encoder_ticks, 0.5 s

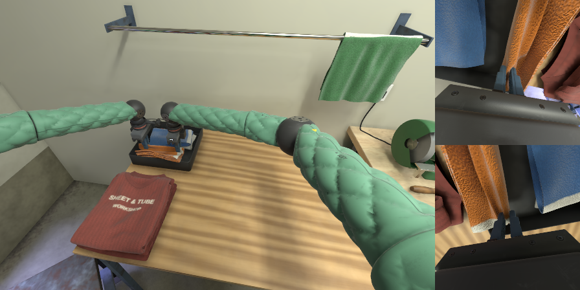R joints 74 3 -91 65 74 -82 -18, 865 195 876, 3 -1 -100, 99 -14 3, 11. L joints 80 46 -100 82 84 -70 -61, 888 357 873, 4 0 -100, -99 14 -4, 8. Torso joints 766. Base. Head 0 41. Camera 152 6 1532, 75 0 -67, 0 -100 0
2895,2080,1018,2789,2890,1119,1843,11,2963,2576,914,2980,2999,1248,1357,8,766,0,0,2048,2049,2515

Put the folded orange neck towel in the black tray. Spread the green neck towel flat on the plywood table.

2875,2055,1016,2706,2881,1147,1791,8,2940,2536,913,2908,3001,1272,1329,5,765,0,0,2048,2051,2516
